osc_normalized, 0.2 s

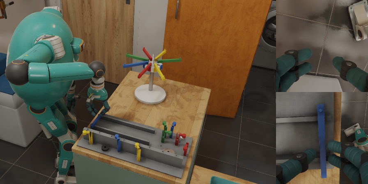R 233 -477 968, 0 1 -100, -86 51 1, 16, tips 0 -17 145, 12 16 147, -12 16 147. L 67 331 372, -7 -6 -100, -36 -93 8, 30, tips 0 24 146, 12 -23 147, -12 -23 147. Base. Camera 174 -1514 1829, 18 79 -58, 98 -19 5

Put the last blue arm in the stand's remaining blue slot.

[0.001, 0.000, -0.089, 0.000, 0.000, 0.000, 0.87, 0.000, 0.025, 0.000, 0.000, -0.027, 0.000, 0.000, -0.031, 0.000, 0.000, 0.000, 0.000, 0.000, 0.000, 0.000, 0.52, 0.000, 0.000, 0.000, 0.000, 0.000, 0.000, 0.000, 0.000, 0.000, 0.000, 0.000, 0.000]
